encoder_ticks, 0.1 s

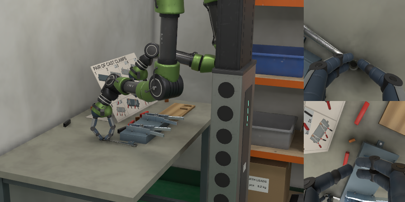R joints -7 -22 124 13 -64 159, 378 -161 929, 0 0 -100, -90 -44 0, 4, tips 0 -11 129, 12 10 131, -12 10 131. L joints -29 -5 91 -37 -74 -123, 414 119 819, -14 15 -98, 89 45 -6, 11, tips 0 14 145, 12 -10 145, -12 -17 147. Torso joints 739. Base. Camera -558 1832 1549, 38 -88 -28, -92 -40 0
1964,1794,3460,2198,1320,3859,4,0,-11,129,12,10,131,-12,10,131,1719,1993,3081,1631,1201,654,11,0,14,145,12,-10,145,-12,-17,147,739,0,0,2048

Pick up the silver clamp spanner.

1964,1794,3460,2198,1320,3860,5,0,-11,129,12,10,131,-12,9,131,1733,1985,3088,1633,1209,643,0,0,10,144,12,-10,145,-12,-11,145,739,0,0,2048
